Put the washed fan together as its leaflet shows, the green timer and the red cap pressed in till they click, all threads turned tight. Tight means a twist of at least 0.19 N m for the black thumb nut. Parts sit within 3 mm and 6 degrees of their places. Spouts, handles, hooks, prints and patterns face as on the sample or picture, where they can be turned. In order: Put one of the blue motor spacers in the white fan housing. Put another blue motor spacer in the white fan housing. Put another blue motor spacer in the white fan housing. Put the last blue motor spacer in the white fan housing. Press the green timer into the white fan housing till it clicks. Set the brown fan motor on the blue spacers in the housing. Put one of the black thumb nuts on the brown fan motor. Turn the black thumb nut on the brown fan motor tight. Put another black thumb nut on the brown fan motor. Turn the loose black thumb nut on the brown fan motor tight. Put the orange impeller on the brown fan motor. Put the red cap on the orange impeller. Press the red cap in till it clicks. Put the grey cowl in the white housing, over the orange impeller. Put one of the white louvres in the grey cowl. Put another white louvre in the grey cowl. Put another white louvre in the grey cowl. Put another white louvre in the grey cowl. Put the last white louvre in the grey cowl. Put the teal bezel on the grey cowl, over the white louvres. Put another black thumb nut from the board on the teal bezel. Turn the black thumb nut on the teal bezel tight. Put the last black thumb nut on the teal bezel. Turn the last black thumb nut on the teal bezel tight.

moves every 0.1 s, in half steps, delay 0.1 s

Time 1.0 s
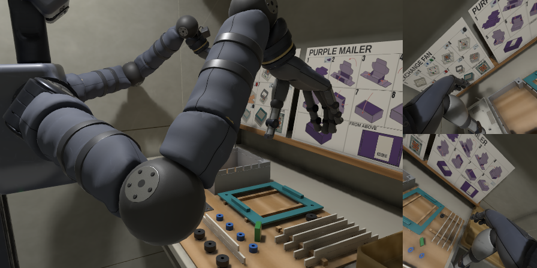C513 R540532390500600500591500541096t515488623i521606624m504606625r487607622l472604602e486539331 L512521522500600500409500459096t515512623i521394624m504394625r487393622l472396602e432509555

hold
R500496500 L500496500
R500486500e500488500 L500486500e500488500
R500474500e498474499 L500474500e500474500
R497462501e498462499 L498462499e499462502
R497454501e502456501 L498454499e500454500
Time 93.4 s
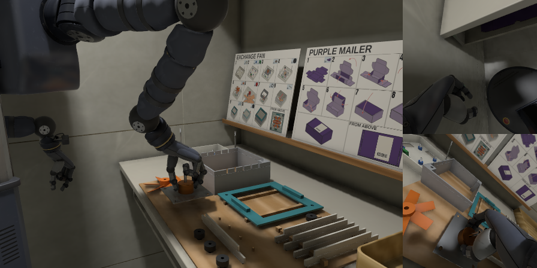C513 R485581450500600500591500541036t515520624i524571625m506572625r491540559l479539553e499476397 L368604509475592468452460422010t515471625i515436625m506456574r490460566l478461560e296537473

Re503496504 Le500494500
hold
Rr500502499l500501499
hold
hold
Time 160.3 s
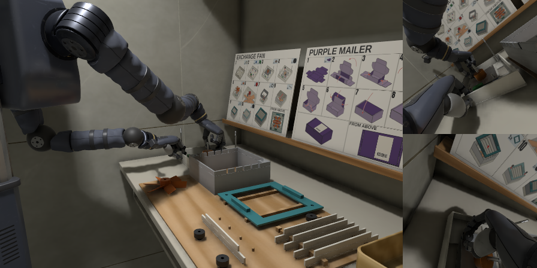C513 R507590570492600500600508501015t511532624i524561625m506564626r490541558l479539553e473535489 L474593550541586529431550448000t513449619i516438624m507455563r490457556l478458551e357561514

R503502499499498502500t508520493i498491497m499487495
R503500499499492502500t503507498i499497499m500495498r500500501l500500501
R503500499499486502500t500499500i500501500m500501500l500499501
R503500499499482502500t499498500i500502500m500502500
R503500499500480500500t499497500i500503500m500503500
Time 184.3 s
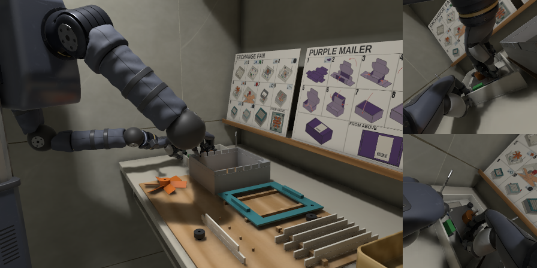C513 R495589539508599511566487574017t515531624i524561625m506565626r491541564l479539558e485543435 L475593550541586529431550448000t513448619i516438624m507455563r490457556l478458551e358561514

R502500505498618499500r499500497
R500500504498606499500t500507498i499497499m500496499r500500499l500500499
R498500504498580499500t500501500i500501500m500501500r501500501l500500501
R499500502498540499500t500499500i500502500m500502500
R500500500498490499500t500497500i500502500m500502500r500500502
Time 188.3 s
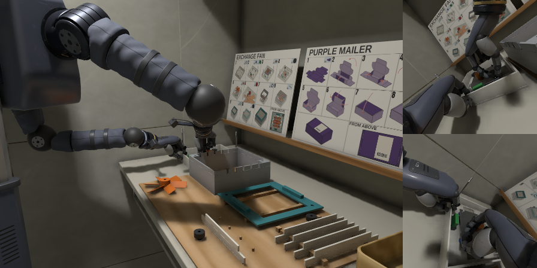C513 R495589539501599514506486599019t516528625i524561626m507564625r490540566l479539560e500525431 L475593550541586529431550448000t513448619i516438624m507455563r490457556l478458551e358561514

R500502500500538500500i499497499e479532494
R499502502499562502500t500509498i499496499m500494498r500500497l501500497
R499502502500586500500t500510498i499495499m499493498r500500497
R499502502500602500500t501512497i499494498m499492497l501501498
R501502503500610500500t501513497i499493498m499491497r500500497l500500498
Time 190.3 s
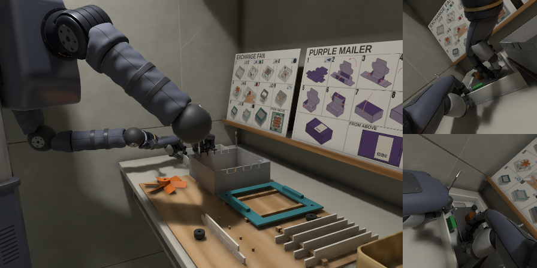C513 R495590538505599512534487593026t516526624i524568626m506568626r491540564l479539558e493534431 L475594550541586529431550448000t513448619i516438624m507455563r490457556l478458551e358561514

R504498502502490501500t500505500i500494500m500501500
R501500503500534500500t500499500i500494500
R498502504500570500500t500504499i499498499m500496498
R500502504502594501500t502509497i498496498m500493498r499501498l500500498e427588526
R503502504500606500500t502514496i498495498m500491497r500500497
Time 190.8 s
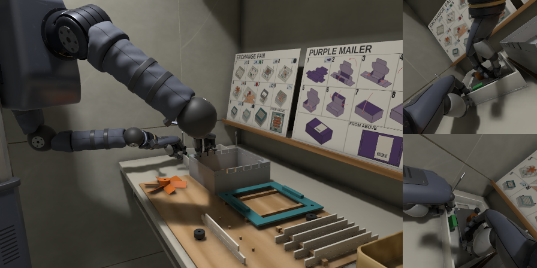C513 R495589538505599512538487592019t514529625i525561626m506566626r491540566l479539560e492535430 L475594550541586529431550448000t513448619i516438624m507455563r490457556l478458551e358561514

R503500504500614500500i499494498l500500497
R502500505499618497500i499494498r500500497e405568609
R502500505498616499500t500511497i499495498m500494498
R500500504498598499500t500505498i499498499m500497499r500500499
R499500502498572499500t501500500i500501500m500501500r500500502l500500501
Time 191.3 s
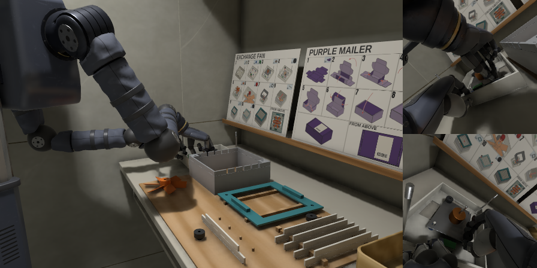C513 R495589539513599503598487512017t516530624i524561625m506564625r490540562l479539557e468555454 L475594550542586529431550448000t513448619i516438624m507455563r490457556l478458551e358561514

R500500500498526499500t500498500i500502500m500502500r500500502
R500498500498476499500t500497500i500503500m500503500e520496474
R502500496498432499500t500496500i499503500m500503500
R504500497500400500500
R503502499500386500500i500504500m500500499r500500501l500500501e590458379
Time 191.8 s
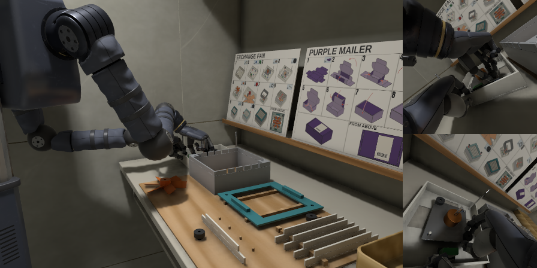C513 R495589539514599501599486505023t516528624i524565625m507568626r490540563l479539558e467555456 L475594550542586528431550448000t513448619i516438624m507455563r490457556l478458551e358561514

R501500498500382500500
R501500498499386502500t499500500i500502500r500500502
R501502498501392503500l500500501
R502500501501404503500t499505500i500495500m500496500
R504500500501424503500
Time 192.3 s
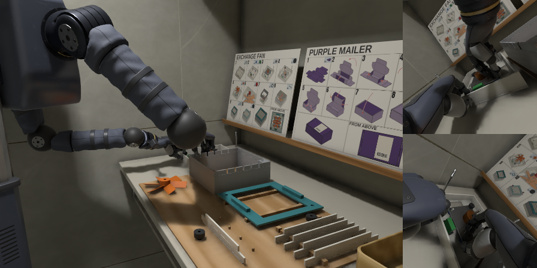C513 R495590538507599511544487589027t515526624i524568625m507568625r490540565l478539559e490537431 L475594550541586529431550448000t513448619i516438624m507455563r490457556l478458551e358561514

R506498501504462502500i500494500m500496500e536450500
R504500502502510501500t500504500i500494500m500501500
R498502504499550502500t500502500i499499500m500499500
R498502504500580500500t501507498i499497499m500497499r500500499l501500499
R500500504501598498500t503512496i499496498m499494498r500500497l501500497
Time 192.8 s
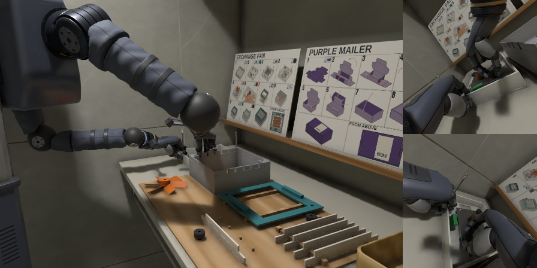C513 R495589538504599513529487595020t514529625i524562626m507566625r490540566l478539559e495532430 L475594550541586529431550448000t513448619i516438624m507455563r490457556l478458551e358561514

R500500504501610498500t503513496i499494498m499494498e409590566
R502500505500616500500i499493498m500493498r500500497
R502500505500618500500m500494498r500500497l501500498
R502500505498612499500t501509498i499495499m500496499r500500498l500500498e417534624
R500500504496590498500t500503500i500499500m500499500r500500501l500501500
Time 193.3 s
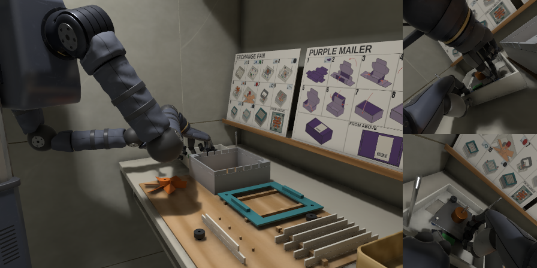C513 R495590539512599504596487525017t516531624i524562625m506564625r490540562l479539556e470554450 L475594550541586529431550448000t513448619i516438624m507455563r490457556l478458551e358561514

R498500504498556499500t500499500i500501500m500502500l500500501
R499500502498504499500t500498500i500503500m500503500
R501500498498458499500t500497499i500503499m500503499
R504500497500420500500e559490409
R503500499500394500500i500502500
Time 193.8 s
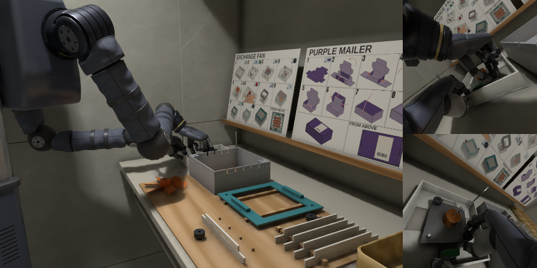C513 R495589539514599499599486496022t515529624i524565626m506567625r491540563l479540556e464555460 L475594550542586528431550448000t513448619i516438624m507455563r490457556l478458551e358561514

R501500498500384500500t500499500i499502500r500500501l500500501
R501500498499384502500e598424395
R501502498501388503500r500500502l500500502
R503502499501394503500t500501501i500498501m500499501r499500503l500500503
R504500502501414503500t500504501i500496501m500496501
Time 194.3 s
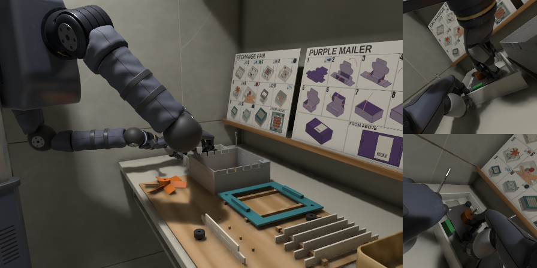C513 R495590538508599510554487583026t515527624i524568625m506568625r491540564l479539557e488540433 L475594550541586529431550448000t513448619i516438624m507455563r490457556l478458551e358561514

R506498501504436502500i500495500
R504498502504480502500t500505500i500493500m500495500
R501500503501528503500t500506499i500493499m500499499
R496502503499564502500t500504499i499497499m500498499
R498502504500590500500t502509497i499496498m500496498r500501498l500500498e430586523
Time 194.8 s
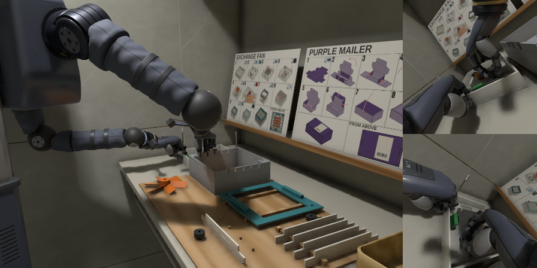C513 R495589538503599513521486597019t514530625i524563626m506565626r490540566l479539560e496530430 L475594550541586529431550448000t513448619i516438624m507455563r490457556l478458551e358561514

R500502504501604498500t504513496i498494497m500493497r500500497
R502500505501612498500t504513496i499492497m500492497l501500497
R502500505500618500500r500500497e404570606
R502500505498620499500m500494498r500500497l501501497
R499500506498604499500t500507498i499497499m500497499r500500499l500500499
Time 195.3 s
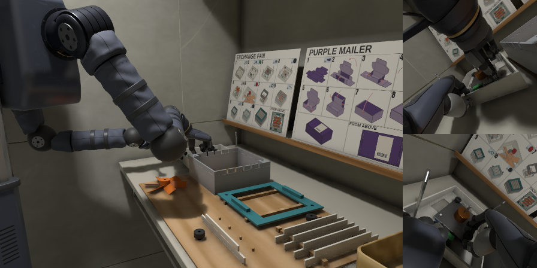C513 R495590538512599506592487538017t516531624i524562625m506564625r490540563l479540557e474552445 L475594550541586529431550448000t513448619i516438624m507455563r490457556l478458551e358561514

R500498504498580499500t499500500i499501500m500501500r500500502l500500501
R499498502498538499500t500499500i499502500m500502500r500500502 L496518503
R500498500498486499500t500497500i500503500m500503500e515498488
R503500499498442499500t500497500i500503500m500503500l500500501
R504500497500408500500i500502500
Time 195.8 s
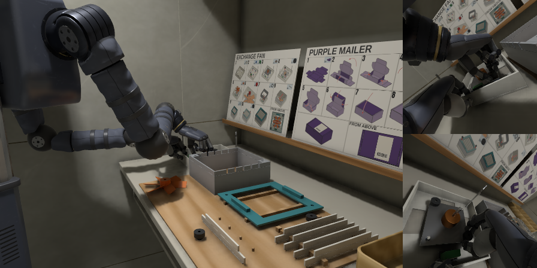C513 R495589539514599499598486488021t515529624i524565625m506566625r490540564l479540557e463555462 L475594550542586528431550448000t513448619i516438624m507455563r490457556l478458551e358561514

R501500498500388500500t500498500m500500499e585462379
R501500498500382500500i500501500m500499500
R503502499501386503500r500500501
R500502500501392503500l500500501e591408434
R502500501502402501500t500505500i499495500m500495500r500500502l501499502
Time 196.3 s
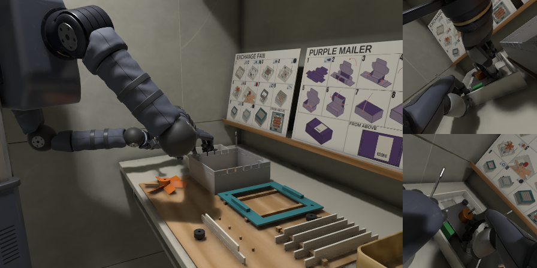C513 R495590538509599510564487576026t515526624i524568625m506567625r490540564l478540558e485543434 L475594550541586529431550448000t513448619i516438624m507455563r490457556l478458551e358561514

R506500501502422501500
R506498501501444503500i500494500m500499500
R504498502501472503500t500499500i500499500m500499500
R504500502t500504499i500497499m500497499l500500499
Rt501508498i499496498m500495498r500500497l500500497
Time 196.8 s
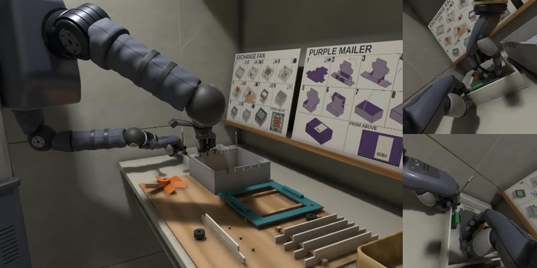C513 R495589538501599513507486599020t515529625i524564626m506565626r490540566l479539560e500525431 L475594550541586529431550448000t513448619i516438624m507455563r490457556l478458551e358561514

Rl501500497
R499500502500506500500t500508498i499496499m500495498r500500497
R499500502500526500500r500500497l501501497
R497502501500552500500
R496502503500578500500t502509498i499495499r500500497
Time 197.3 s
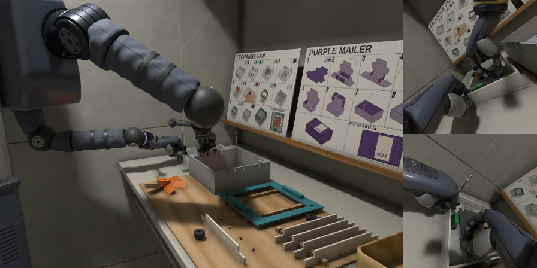C513 R495589538502599513515486598018t514531624i524564625m506564625r490540562l479539556e498528430 L475594550541586529431550448000t513448619i516438624m507455563r490457556l478458551e358561514

R498500504500596500500t503510497m500494497r500501497l500500498
R500500504500608500500t503511497i499494498m500493497l500500498e411590561
R500502504501614498500r500501497l500500498
R500500504499618497500l500501498e407562614
R499500506498616499500t501509498i499495499m499495499
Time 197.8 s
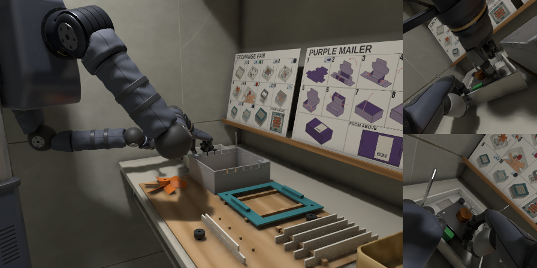C513 R495590538511599508586486549017t515531624i524563625m507564625r490540558l479540553e476550442 L475594550541586529431550448000t513448619i516438624m507455563r490457556l478458551e358561514

R499500506498594499500t500503499i499498499m500498499r500500501l500500501
R498500504498564499500t500499500i500501500m500501500
R499500502498514499500t500498500i500502500m501502500
R500500500498466499500t500497500i500503500m500503500
R504500497500426500500e556492416
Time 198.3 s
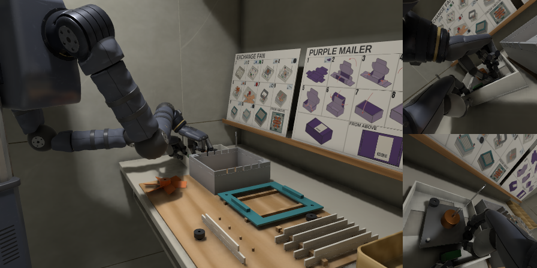C513 R495589539514599498598486483021t515530624i524565625m507566625r490540558l478540553e461555463 L475594550542586528431550448000t513448619i516438624m507455563r490457556l478458551e358561514

R504500497499398502500
R502500496499384502500t500499500i500501500r500500502l500500501e591452380
R501500498500382500500
R501502498500388500500t500499500r500500503l500500502
R502502501501394503500t499500500i500499500m500499500r500500504l501499506e591402447
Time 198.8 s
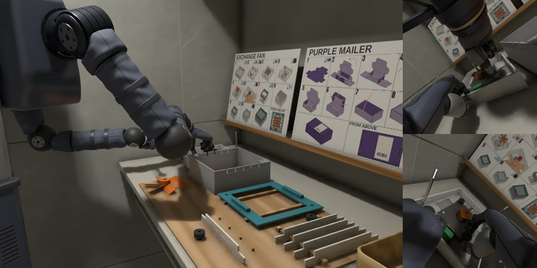C513 R495589538511599509572486567025t515527624i524568625m507568625r490540560l478540554e482546437 L475594550541586529431550448000t513448619i516438624m507455563r490457556l478458551e358561514

R504500502501410503500t500504500i500495500m500495500r500500506
R506500501501430503500
R504500500504470502500t500504500i500495500m500499500l500500501
R502500501502518501500t500499500i500494500m500501500
R496502503499558502500t500503499i499498499m500497499
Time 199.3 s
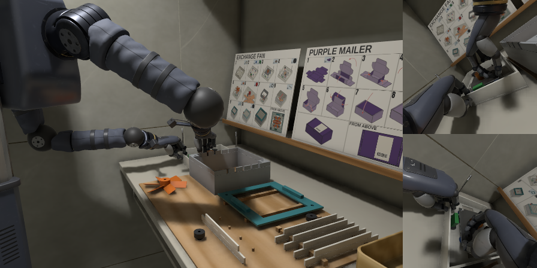C513 R495589538502599514512486598020t515529624i524564626m507565626r490540566l479539560e498527430 L475594550541586529431550448000t513448619i516438624m507455563r490457556l478458551e358561514

R498502504500586500500t501507498i499496498m500493498r500500498l500500498
R501502503501602498500t501513497i498495498m499491497r500500497l501500497e416592543
R503502504500612500500t501512497
R503500504500618500500r500500497l501501497
R503500504498618499500i499494498r500500497e409552620
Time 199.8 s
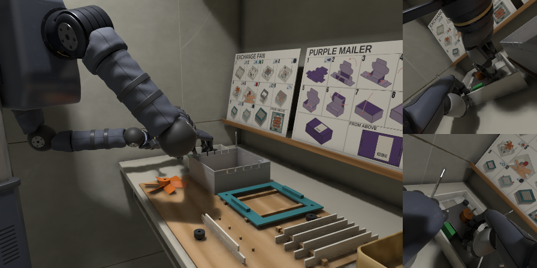C513 R495590539510599509579487560017t516531624i524562625m506565626r491540564l479539557e479548439 L475594550541586529431550448000t513448619i516438624m507455563r490457556l478458551e358561514

R501500503496608498500t500507498i499496499m500496499r500500499l500500499
R501500503496582498500t500501500i500499500m500499500r500500501l500499501
R500500500498544499500t500499500i500502500m500502500r500500502
R501500498498496499500t500497500i500503500m500503500
R502500496500450500500t499497500i500503500m500503500l500500501e536498442
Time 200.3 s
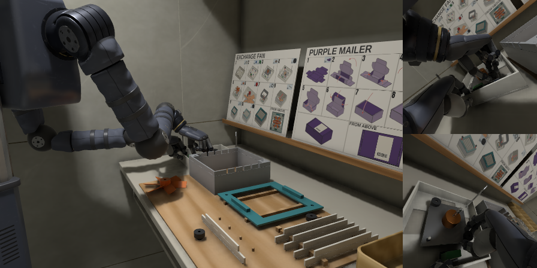C513 R495589539513599498597486482020t516530624i524564626m506566626r491540563l479539556e461555464 L475594550542586528431550448000t513448619i516438624m507455563r490457556l478458551e358561514

R502500496500412500500m500502500
R504502497500390500500i500502500r500500501e585468379
R501502498500382500500t500499500r500500502l500500501
R501500498499382502500l500500502
R501500498501388503500e596406425
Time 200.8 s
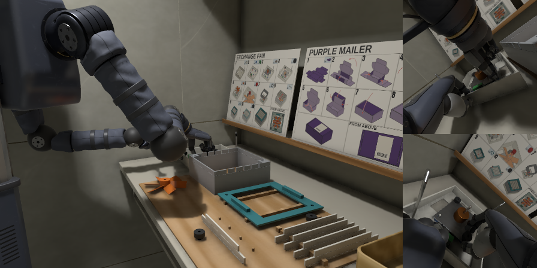C513 R496589538512599507581486556026t515527624i524567626m506569626r491540564l479539557e478549440 L475594550541586529431550448000t513448619i516438624m507455563r490457556l478458551e358561514

R500500500501396503500t499504500i500495500m501495499r499500501
R503500499502416501500t499505500i500494500m501494499l500500501
R504498500504444502500i500494500m500494500
R502500501501490503500t500499500i499496500m500499500
R499500502501534503500t500505499i499497499m500498499
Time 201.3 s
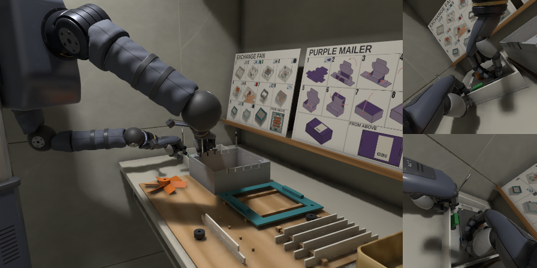C513 R495590538503599513513486598020t515529625i524563626m507564626r490540566l479539560e498527430 L475594550541586529431550448000t513448619i516438624m507455563r490457556l478458551e358561514

R496502503500570500500t501510497i499495498m500497498r500500497l501500498
R499502502500592500500t502514496i499494497m500494497e425588525
R501500503501606498500l501501497
R500500504501614498500t503511497i498493498r500500497l501500497e405584587
R500500504499618497500t502511497
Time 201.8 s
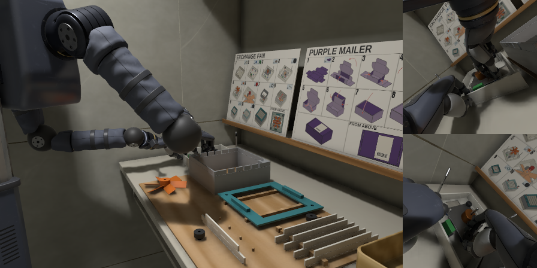C513 R495590538509599510570487570018t515531624i524563625m507564625r490540563l479539557e482545436 L475594550541586529431550448000t513448619i516438624m507455563r490457556l478458551e358561514

R502500505498616499500t501510497l500500498
R500500504498598499500t500505499i500497499m500498499r500501500l500501500e430518613
R498500504498572499500t499500500i501501500m500501500r500500502l500500501
R499498502498526499500t500499500i500502500m500502500
R500498500498476499500t500497500i500503500m500503500r500500501
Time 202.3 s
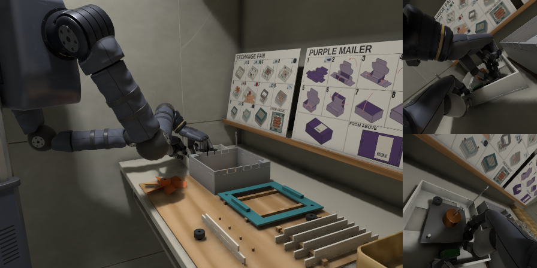C513 R495590539513599498598486483019t515530624i525564626m507565625r490540562l479540556e462555463 L475594550541586528431550448000t513448619i516438624m507455563r490457556l478458551e358561514

R503500499500432500500
R504500497500400500500e574480389
R502500496500386500500i500501500r500500501l500500501
R501502498499382502500r500500502l500500502e597434387
R500502500501386503500
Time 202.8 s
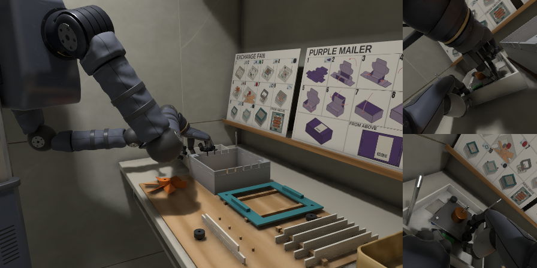C513 R496589538513599506588486546025t515527624i525567626m507568625r490540563l479539556e475551443 L475594550541586529431550448000t513448619i516438624m507455563r490457556l478458551e358561514

R500500500501392503500t500499500i499501500
R503500499502404501500t500504500i499494499m500496500r500500502l500500502
R506500501504426502500
R506500501504462502500i500494500m500496500e538450501
R502500501501508503500t499500500i500501500m499500500
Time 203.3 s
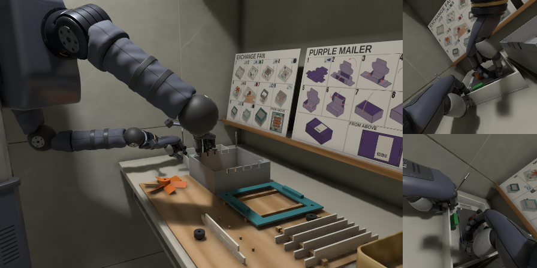C513 R495590538503599513516487598021t515529624i524564625m507565625r490540566l478539559e497529430 L475594550541586529431550448000t513448619i516438624m507455563r490457556l478458551e358561514

R498500504499550502500t500505498i499498499m499499499r500500499l501500499
R496502503500580500500t501510497i499496498m500496498r500500497l501500497
R500500504501598498500t503513497i499494499m500494498
R502500505501610498500t502510498i499495499r500500497e405592569
R502500505500618500500i499495499m499493498r500500497l501500497
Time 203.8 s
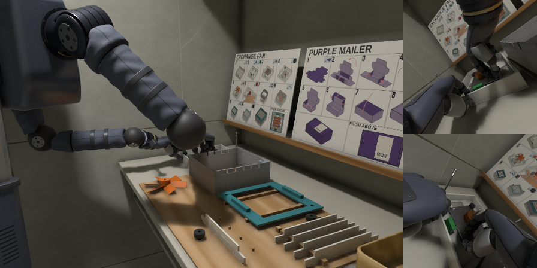C513 R495590538508599511560486579018t515531623i524563625m507565625r490540564l479539557e485543433 L475594550541586529431550448000t513448619i516438624m507455563r490457556l478458551e358561514

R502500505498620499500t501511497i499494498e407558619
R502500505498612499500t500508498i500496499m500495499l500500499
R500500504498588499500t500502500i500499500m500499500r500500501l500500501
R499500502498554499500t500499500i500502500m500502500r500500502
R500500500498504499500t500498500i500503500m500503500l500500502
